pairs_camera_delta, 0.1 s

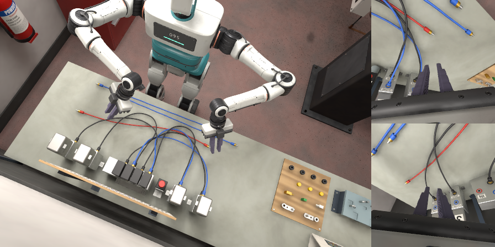R -355 -44 1119, -56 47 68, 43 87 -24, 21. L 142 124 1147, 3 73 69, 95 -23 20, 21. Base. Camera 1241, 12 -31 -94

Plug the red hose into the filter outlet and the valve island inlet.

R: position x=-38 y=-13 z=+3 rotation rx=-1.1 ry=+2.9 rz=+9.0 | L: position x=-5 y=-8 z=+8 rotation rx=+1.1 ry=-2.8 rz=-8.5
